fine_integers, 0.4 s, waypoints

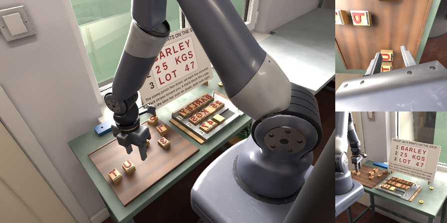R 399 178 77, 0 -1 -100, -94 -34 0, 49. Base. Camera -56 364 621, 63 -46 -63, -64 -77 -8
39895,17796,7653,25646,-18055,78,4897,0,0,0

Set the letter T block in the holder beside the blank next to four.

40928,26628,5644,22736,-21802,-39,4897,1,-9,0
